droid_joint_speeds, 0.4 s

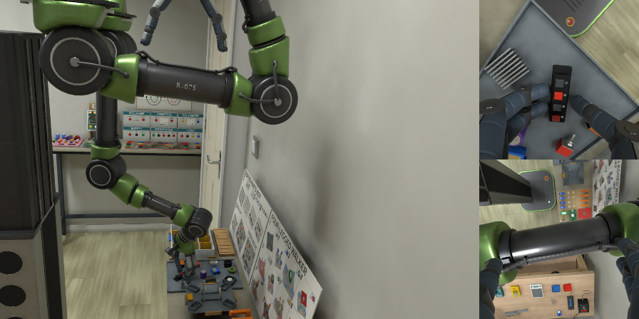R joints -4 76 129 -3 115 2, 274 -203 1619, 0 0 -100, 100 0 0, 126, tips 0 -75 146, 12 74 147, -12 74 147. L joints -16 -10 81 -24 -104 -36, 316 198 825, 0 1 -100, -60 80 0, 24, tips 0 21 145, 12 -20 147, -12 -20 147. Torso joints 829. Base. Camera 235 -981 1625, 20 93 -30, 98 -18 8

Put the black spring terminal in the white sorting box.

[0.00, 0.00, 0.00, 0.00, 0.00, 0.00, 0.00, 0.000, 0.000, 0.000, 0.000, 0.000, 0.000, 0.000, 0.000, 0.000, 0.00, 0.01, -0.02, 0.00, 0.01, 0.01, 0.87, 0.000, -0.011, 0.000, 0.000, 0.010, 0.000, 0.000, 0.013, 0.000, 0.000, 0.000, 0.000, 0.000]
